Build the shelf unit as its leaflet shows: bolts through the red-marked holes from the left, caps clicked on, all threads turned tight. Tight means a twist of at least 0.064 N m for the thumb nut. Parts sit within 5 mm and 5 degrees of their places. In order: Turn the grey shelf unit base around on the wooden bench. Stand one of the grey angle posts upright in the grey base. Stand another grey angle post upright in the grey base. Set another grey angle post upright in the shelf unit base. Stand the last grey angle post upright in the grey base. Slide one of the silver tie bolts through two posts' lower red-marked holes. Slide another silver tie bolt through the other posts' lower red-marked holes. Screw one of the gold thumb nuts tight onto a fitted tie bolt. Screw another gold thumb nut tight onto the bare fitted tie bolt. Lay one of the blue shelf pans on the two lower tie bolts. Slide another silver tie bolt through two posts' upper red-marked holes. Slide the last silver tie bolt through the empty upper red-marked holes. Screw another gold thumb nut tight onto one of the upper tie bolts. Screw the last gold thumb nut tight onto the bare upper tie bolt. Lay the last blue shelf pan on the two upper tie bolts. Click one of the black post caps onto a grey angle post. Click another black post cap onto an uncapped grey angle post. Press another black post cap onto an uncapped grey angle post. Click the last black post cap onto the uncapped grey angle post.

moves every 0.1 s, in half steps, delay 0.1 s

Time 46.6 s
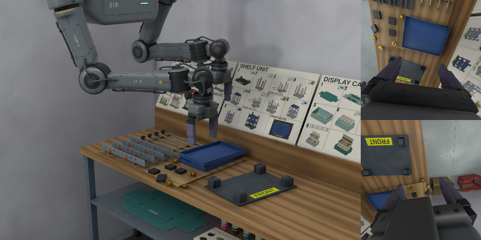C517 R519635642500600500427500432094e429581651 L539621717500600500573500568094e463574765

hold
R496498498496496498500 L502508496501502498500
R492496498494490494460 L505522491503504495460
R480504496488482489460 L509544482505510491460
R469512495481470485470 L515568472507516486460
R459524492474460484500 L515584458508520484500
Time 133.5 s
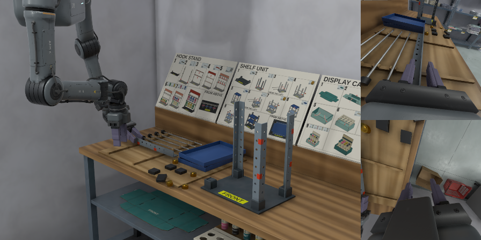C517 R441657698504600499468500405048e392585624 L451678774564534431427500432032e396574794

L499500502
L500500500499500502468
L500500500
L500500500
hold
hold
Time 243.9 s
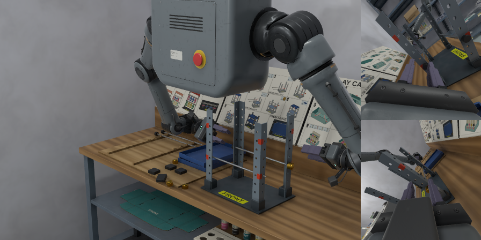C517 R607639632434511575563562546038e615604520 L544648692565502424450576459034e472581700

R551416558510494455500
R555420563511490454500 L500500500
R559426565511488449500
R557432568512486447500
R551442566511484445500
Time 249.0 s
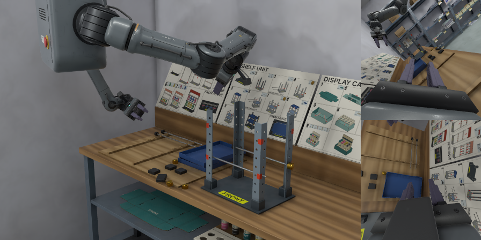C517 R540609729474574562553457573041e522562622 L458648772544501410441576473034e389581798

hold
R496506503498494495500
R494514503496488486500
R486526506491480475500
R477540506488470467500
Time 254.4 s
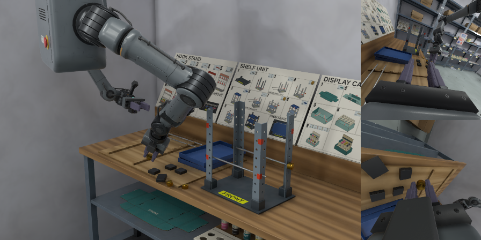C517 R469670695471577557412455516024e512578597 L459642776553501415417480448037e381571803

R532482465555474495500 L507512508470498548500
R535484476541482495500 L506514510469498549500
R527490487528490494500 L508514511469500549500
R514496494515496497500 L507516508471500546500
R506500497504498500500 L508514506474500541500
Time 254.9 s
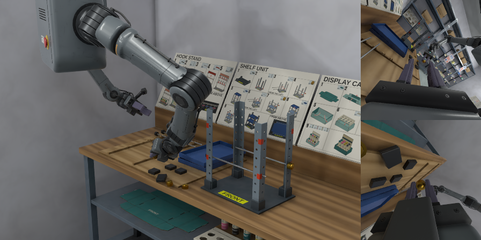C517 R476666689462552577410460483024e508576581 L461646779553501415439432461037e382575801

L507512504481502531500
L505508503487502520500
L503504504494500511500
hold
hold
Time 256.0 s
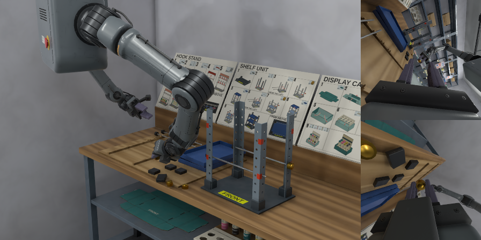C517 R478666685461551577410460481024e510576579 L463648777553501415455415471037e385577797

R501500498 B502464509
B502457510
B502452512
B502447513
B503442514
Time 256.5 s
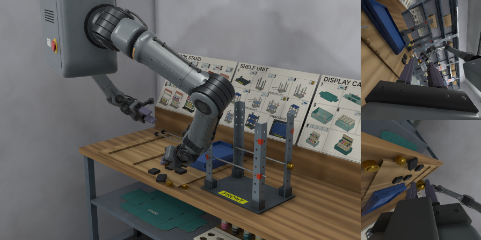C517 R488666668458551575411460478024e522576564 L469648758556501417456415469037e390577778

B504438515
B504435517
B503432517
B503431517
B504431517
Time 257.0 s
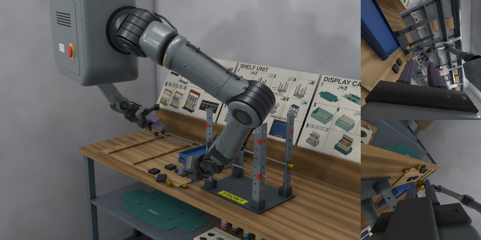C517 R506666638453551572413460472024e550576535 L482648727562501422459415466037e402577738

B504431517
B504431517
B503433517
B503436516
L499498502 B503440515
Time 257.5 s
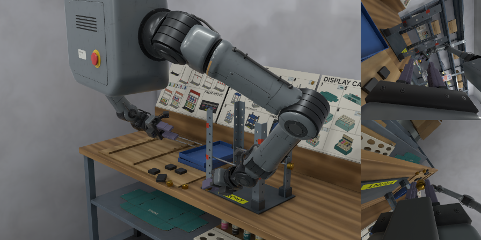C517 R524666613449551569415460467024e571576516 L494648701567501425461415464037e413577711

B503445514
B502449512
B502454511
B502461510
B502468508
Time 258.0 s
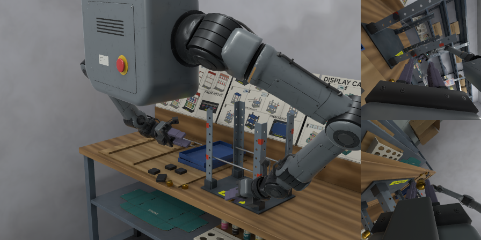C517 R540666594445551566417460463024e593576498 L506648679570501429462415462037e425577685

B501475506
B500482504
B500489503
hold
hold
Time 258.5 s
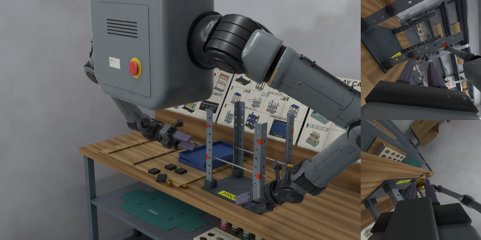C517 R546666587444551565417460461024e602576490 L511648672571501430463415461037e430577674

hold
hold
hold
R512496502509498500500 L502502501494500506500
R528490506520494501500 L503506504485500515500
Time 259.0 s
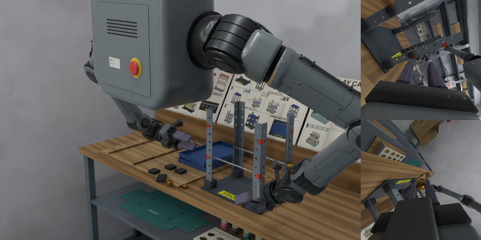C517 R547666587444549566418461459024e602576490 L510648672571501430465414463037e430577674

R555484511533490502500 L506512506474502524500
R576478522544488503500 L508516506463504535500
R594472536551488502500 L512518507460504542500
R598470550553490503500 L513520505459506544500
R584472560550494504500 L515520501459506544500
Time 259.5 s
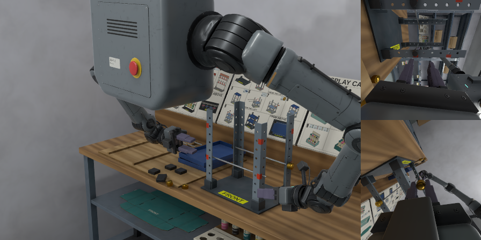C517 R569660595436519574423481439024e601580495 L513653674569501428496400495037e438581673

R559478563545498505500 L518518496458506546500
R519488551528500506500 L522516489459506544500
R488496536 L525512482466506539500
R486498518502500501500 L528506472481504524500
L526502473494500508500
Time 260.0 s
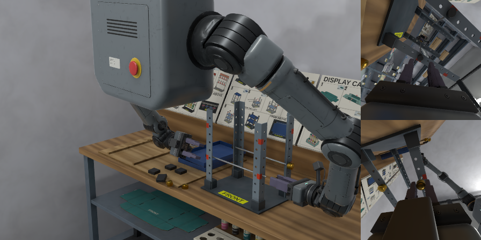C517 R575656607434500576425492435024e595590506 L519656671565500424531408526037e446584673

L514502482
hold
L500498500
hold
R499500502 L501500498
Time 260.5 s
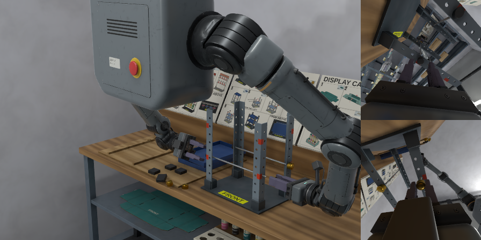C517 R574656607434500575425492434024e595590506 L521656668566500424532409528037e446584673

R494500508 L506500492
R488500514500502500500 L512500486
R484502517 L515500485
R485502515 L516500483
R491500509 L513500484
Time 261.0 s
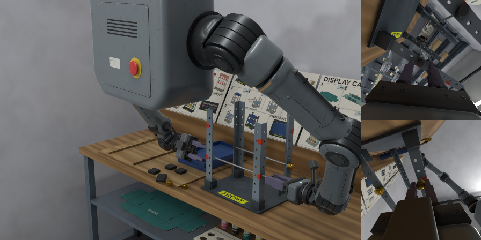C517 R571657610435500576424492435024e594591508 L524656664566500424532409527037e446584672

R498498504 L512500486
L507500490
hold
hold
L499500502500500500463
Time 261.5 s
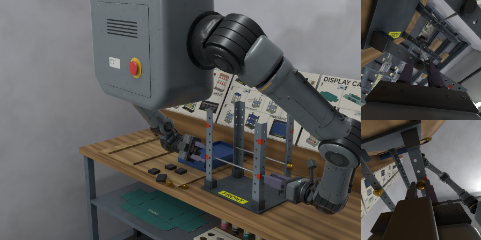C517 R571656611435500576424492435024e594591508 L526656662566500424532409527037e446584672

hold
hold
hold
hold
hold
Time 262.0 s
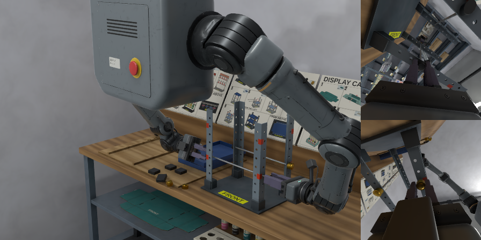C517 R571656611435500576424492435024e594591508 L526656662566500424532409527019e446584672

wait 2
R496500503498500499500 L501500498
R495500504
R495500504
R493502505500498500500
R493502505
R492502507
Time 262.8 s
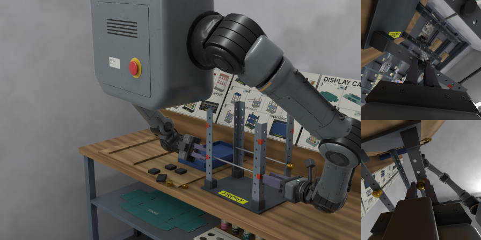C517 R570656612434501576425492435024e594591509 L526656663566500425532409528019e446584672

R492502507
R495502504
R496502503
L504500497
hold
hold
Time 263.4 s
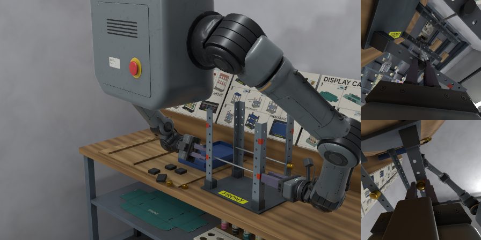C517 R569656613434501575425492435024e594591510 L526656663565500424532409527019e446584672

R496502503469500533500 L502500496525500470500
R496502503439500569500 L502500496552500439500
R497502501428502582500 L502500496561500431500
R497502501428502582500 L502500496562500429500
R499502502428500582500 L503500495562500429500
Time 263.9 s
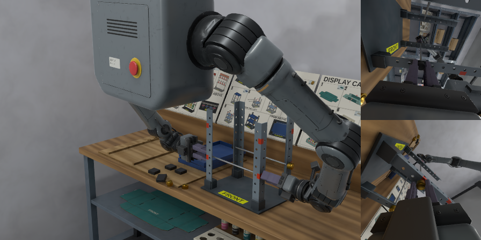C517 R569656613434501575444433452024e593592508 L526656663565500424490401491019e445584672

R498502504428500582500 L502500496561500428500
R498502504428502582500 L502500496561500428500
R499502502428502582500 L502500496562500429500
R497502501428502582500 L502500496562500429500
R498502504426500581500 L502500496561500428500
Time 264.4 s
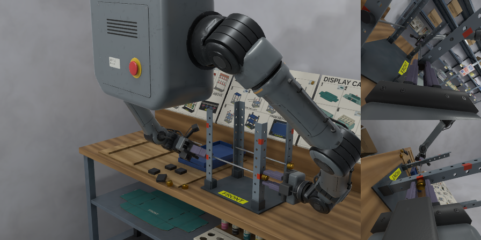C517 R569657613434500575515402513024e589596508 L526656662565500424435448444019e446586671

R498502504427500583500 L502500496561500428500
R498500504428500582500 L504500497562500429500
R496500503428500582500 L502500496562500429500e512516486
R497500501428500582500 L502500496561500428500
R496500503428502582500 L502500496561500428500
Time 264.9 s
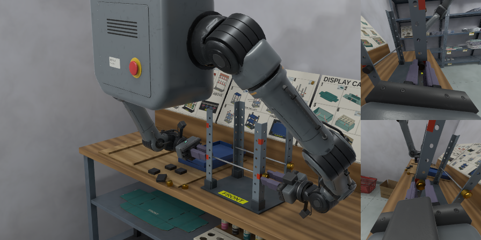C517 R569657613434501575571468562024e586599510 L526656662566501425429535439018e449591667

R499500502428502582500 L504500497561500428500
R499500502428502584500 L502500496561500428500e517524477
R498500504434502578500 L502500496558500433500
R496500503459500548500 L501500498536500458500
hold
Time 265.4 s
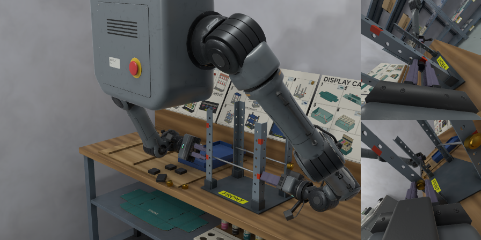C517 R569657613434501575559562551024e581602515 L526656662565500424473594477018e454598661

hold
hold
R498500504500500500510
R498500504500500500507
hold
hold
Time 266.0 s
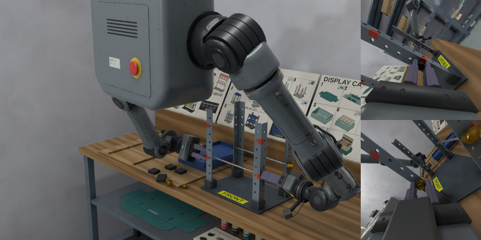C517 R569657613434501575559563551033e581602515 L526657662565500424474594478018e454598660

R500500500505502496500 L500500500495500504500
R504500497529500466500 L500500500473500529500
R505502496558500433500 L500498500450500555500
R505500498569500421500 L500498500441500568500
R501500498570498419500 L500500500440500570500
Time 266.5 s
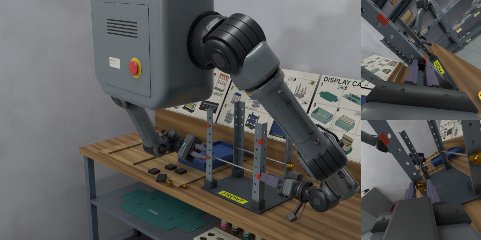C517 R569657613434501576575513565031e583601512 L526656662565500424444568452019e452595664

R500500500571498417500 L499500502440500570500
R502500501572500418500 L500500500440500570500
R500500500572500420500 L500500500440500570500
R500498500570500419500 L500500500440500570500
R502498501570500419500 L499500502440500570500
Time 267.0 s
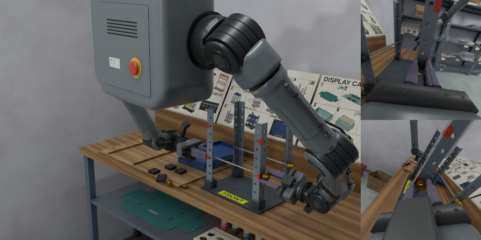C517 R569657613434501575545420540031e588597508 L526656662566500425425484435019e448589669

R500500500570500419500 L500500500439500569500
R500500500570500419500 L500500500439500568500
R501500498570500419500 L500500500441502568500
R500500500570500419500 L499498502440502570500
R500500500570498419500 L500498500440500570500
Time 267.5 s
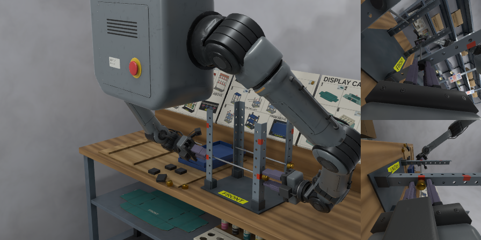C517 R569657613435501576471407476031e591594507 L526656662565500424463413468019e446585672

R500500500570498419500 L500500500440500570500
R500500500572500420500 L500500500439500569500
R498500499572500420500 L500500500439500569500
R498500499567500425488 L500500500444500563500
R502500501540500453500 L500500500466500539500
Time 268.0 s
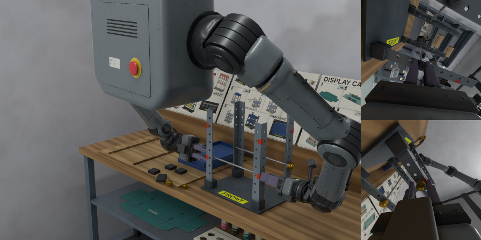C517 R569657613435501576427475437031e593591509 L526657662566500425521404518019e445584672

hold
R498500499501500498500
hold
hold
R500500500494500506494 L501500498503500495500
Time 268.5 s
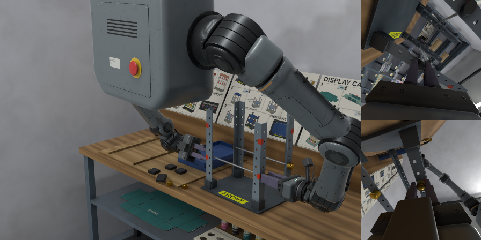C517 R569656613435501576424493435024e594591510 L526657662565500424532409527019e446584672

R500500500470500536500 L500500500525500470500
R500500500442500567500 L500500500549500442500
R500500500431500579500 L500500500559500432500
R502500501430500581500 L501500498560500430500
R500502500430502581500 L500500500560500430500
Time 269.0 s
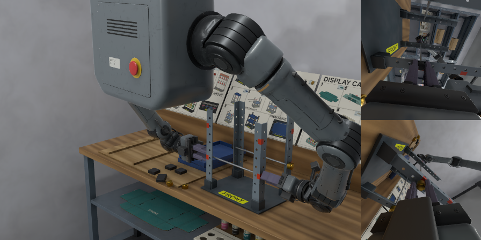C517 R569657613434501575444433452024e593592508 L526657662565500424490401491019e445585672

R499502502428502582500 L500500500561500431500
R500502500428500582500 L500500500561500431500
R502502501428500580500 L500500500560500430500
R500502500428502580500 L500500500560500430500e503508495
R500502500428502580500 L498500499560500430500
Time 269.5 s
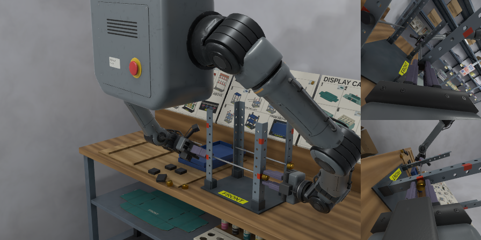C517 R569657613434501576523405521024e589596507 L526657662565500424432457441019e447587670

R499502502428500580500 L500498500561500431500
R500502500428500580500 L500500500560500430500
R500502500428500580500 L500500500560500430500
R500502500430500581500 L501500498560500430500
R500502500430502581500 L500500500560500430500
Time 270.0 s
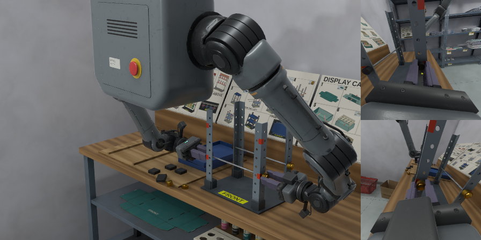C517 R569657613434500575573479565024e585599510 L526657662565500424432544441019e450592666

R500502500428502580500 L500500500560500430500
R500502500428500580500e482512526 L501500498559498432500
R502502501433500575500 L500500500556498437500
R499502502460502547500 L499500502535500460500
hold
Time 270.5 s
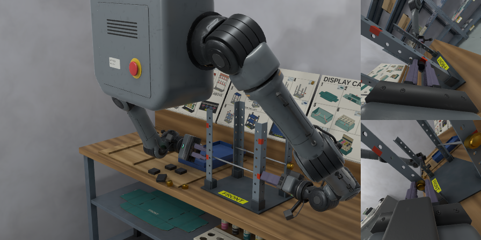C517 R569657613434500575560561552024e582602515 L526656662566500424472593476019e454598661

R500502500497500501500
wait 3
R500502500501500498510
R502502501502500496507
hold
L500500500
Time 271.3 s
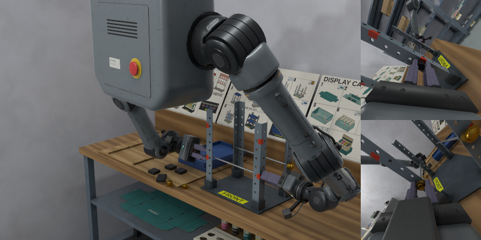C517 R569657613434500575558564550024e581602515 L526657662565500424474594478019e454598660

hold
R501500503501500498500
R501498503517500480500 L500500500487500516500
R499500502546500447500 L500498500461500545500
R500500500564500425500 L500498500444500563500
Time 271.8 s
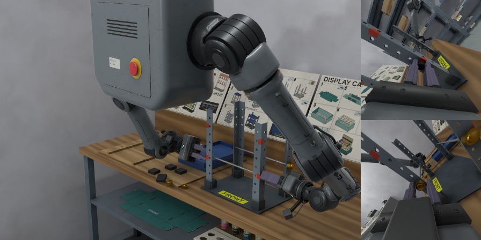C517 R569657613434501575562557554031e581602515 L526657662565500424470592474019e454598661

R500500500570500419500 L500500500441500568500e479472527
R502500501571498417500 L500500500440500570500
R502500501571498417500 L499500502440500570500
R502498501572500420500 L500500500439500569500
R499500497570500419500 L500500500439500569500
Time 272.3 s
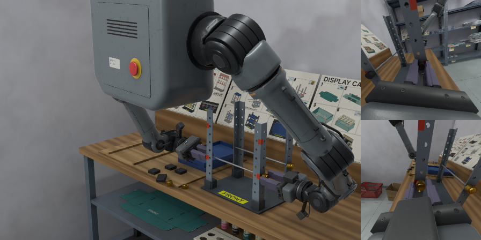C517 R569657613434501575569461561031e586599510 L526657662566500425428529437019e449591667

R498500499570500419500 L500500500440500570500
R502500501570500419500 L500500500440502570500
R502500501570500419500 L499498502440502570500
R500500500570500419500 L500498500441500568500
R498500499572498420500 L500500500440500570500
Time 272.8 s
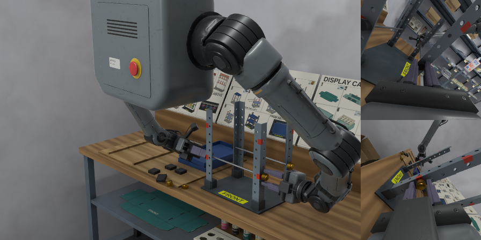C517 R569657613434501575509401510031e589596507 L526657662565500424438443446019e446587671

R500498500572498420500 L498500499439500569500
R502500501570500419500 L500500500439500568500
R500500500571500417500 L500500500439500569500
R499500497570500419500 L500498500440500570500
R500500500572500420500 L500500500440500570500
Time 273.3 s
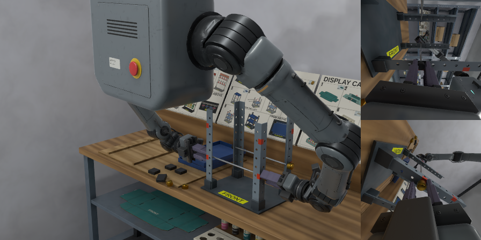C517 R569657613434501575435447445031e593592508 L526657662566500425502400501019e445584672

R500500500555500439488 L500500500452500552500
R500500500525500470500 L500500500478500525500
hold
hold
hold
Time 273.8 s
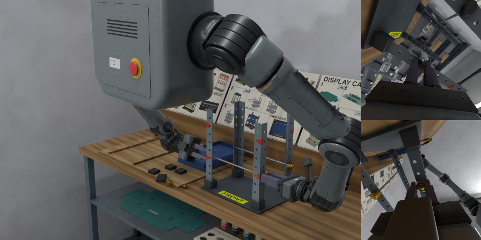C517 R569657613435501576424493435024e594591510 L526657662566501425533410528019e445584672

hold
R500500500483500518494 L500500500514500482500
R500500500454500553500 L500500500539500453500
R500500500436500575500 L500500500555500434500
R500500500430502581500 L500500500560500430500
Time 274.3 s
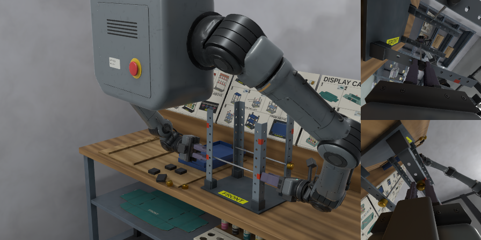C517 R569657613434501575435450444024e593592508 L526657662566500425503400503019e445585672

R500502500429502583500 L500500500560500430500
R502502501430502581500 L500500500561500431500
R501502503428500580500 L500500500561500431500
R502502501428500580500 L500500500560500430500
R500502500428502580500 L501500498559500432500
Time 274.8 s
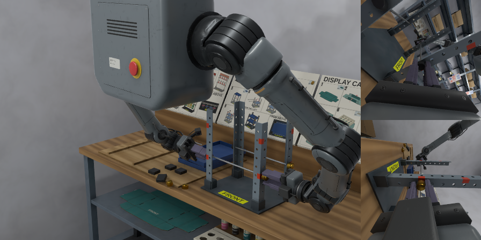C517 R569657613434500575492401494024e591595508 L526657662565500424447428454019e446586671

R498502499428502580500 L498500499559500432500
R499502502428502580500 L500500500560500430500e507510490
R502502501428500580500 L500500500560500430500
R500502500428500582500 L500498500561500431500
R500502500428500580500 L500500500561500431500
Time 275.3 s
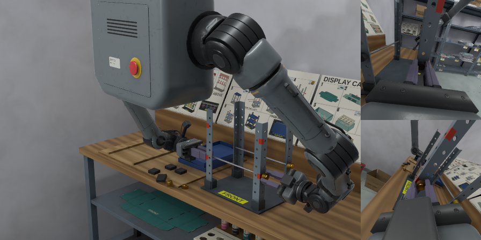C517 R569657613434500575561441553024e587598509 L526656662565500424425509435019e448589669

R500502500428500580500 L500500500560500430500
R500502500428500580500 L500500500560500430500
R500502500428502580500 L500500500560500430500
R500502500428502580500 L500500500560500430500
R500502500447502562500 L501500498546498447500
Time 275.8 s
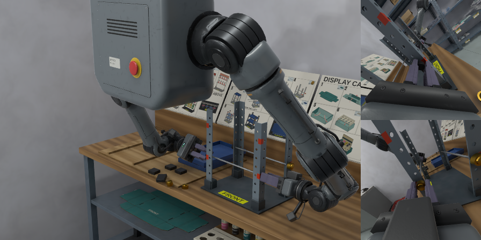C517 R568657613434501575569540560024e583601513 L526656662565500424458584465019e453596663

R502502501475502530500 L500500500520498475500
hold
hold
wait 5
R500502500501500498510
R500502500501500498507
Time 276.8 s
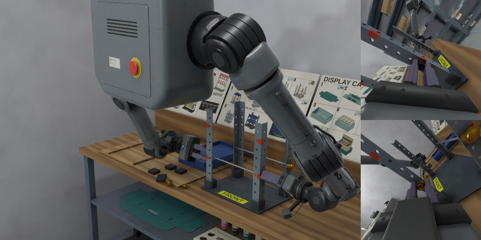C517 R568657613435500576558564550024e581602515 L526657662565500424474594478019e454598660

L499498502
hold
R501498503517500480500 L500498500485500515500
R501498503547500446500 L501498498461500545500
R502500501565498424500 L500498500444500563500
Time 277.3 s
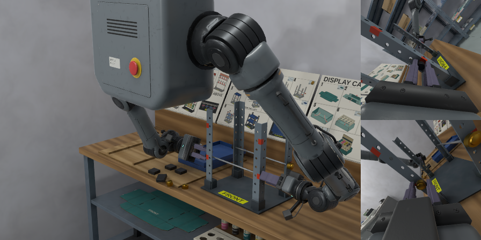C517 R568657613435500576565551556031e581602514 L526656662566500425465589470019e454598661

R502500501570498419500 L500500500439500568500e480474525
R500500500570500419500 L500500500439500569500
R500500500570500419500 L500498500439500569500
R500500500571500417500 L498500499440500570500
R502500501572500418500 L500500500440502570500
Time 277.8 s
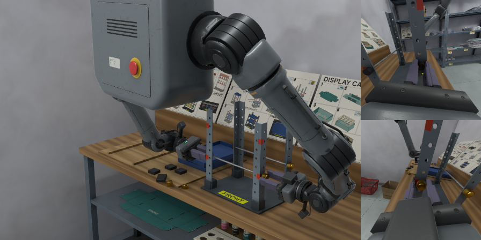C517 R569657613434501575566452558031e586599510 L526656662566500425426520436019e449591667

R500500500570500419500 L499500502439502569500
R500498500570500419500 L500500500439500569500
R500500500570500419500 L500498500440500570500
R500500500570500419500 L500498500441500568500
R500500500570498419500 L499500502441500568500
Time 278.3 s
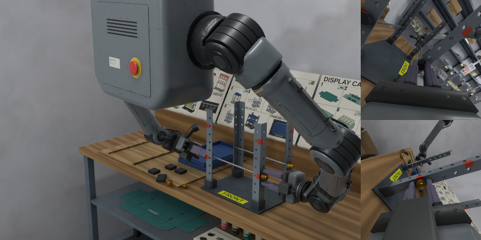C517 R569657613435501576502400503031e590595508 L526656662565500424442436450019e446586671

R500500500570498419500 L500500500439500569500
R500500500572500420500 L500500500439500569500
R500500500572500420500 L500498500439500569500
R501500498570500419500 L500498500439502569500
R500500500571500417500 L502498501439502568500
